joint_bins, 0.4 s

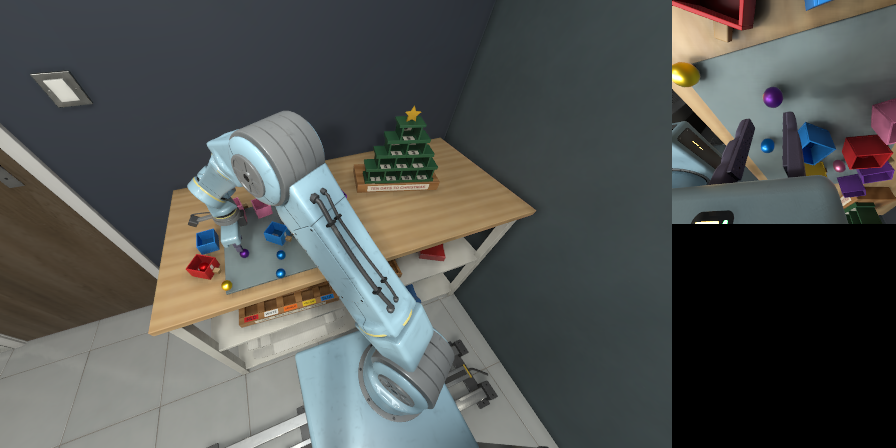R joints -32 37 2 94 -17 58 109, 514 301 82, 0 0 -100, 100 0 0, 35. Torso joints 440. Base. Camera 14 160 626, 63 -21 -75, -32 -95 0

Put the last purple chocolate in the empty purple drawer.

127 129 128 130 129 124 130 122 128 128 128 128
